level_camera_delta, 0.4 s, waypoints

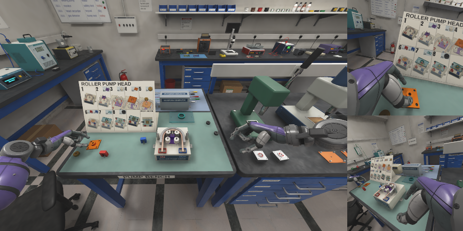R 237 361 252, -68 71 -19, -27 0 96, 26, tips 15 18 124, 15 75 125, 6 44 74, -10 40 66. L -456 499 366, 62 74 26, 39 0 -92, 22, tips 15 -21 124, 15 -72 125, 7 -43 74, -10 -40 66. Base. Head 0 41. Camera 546, 0 66 75, 100 0 0

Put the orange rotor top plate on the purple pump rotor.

R500500500t500500500i500500500m500500500r500500500 L510518506500500501496t500495500i500503500m500500499r500500499 B500500500
